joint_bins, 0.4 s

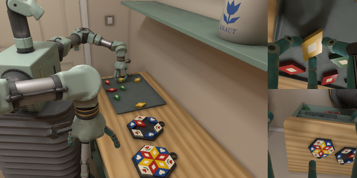R joints -16 119 27 120 -92 99 99, 355 -371 285, 0 0 -100, 0 100 0, 142, tips 0 -82 147, 71 41 147, -71 41 147. L joints 75 85 -91 93 -118 88 -31, 371 570 40, 0 0 -100, 97 -23 0, 41, tips 0 28 147, 26 -15 147, -25 -14 146. Torso joints 395. Base. Camera 468 -773 749, 0 86 -51, 100 2 4

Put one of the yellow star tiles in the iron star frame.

128 128 128 128 128 128 128 255 128 128 128 128 128 128 128 128 128 132 117 135 156 114 145 160 47 128 128 128 128 129 128 128 127 128 128 128 128 128
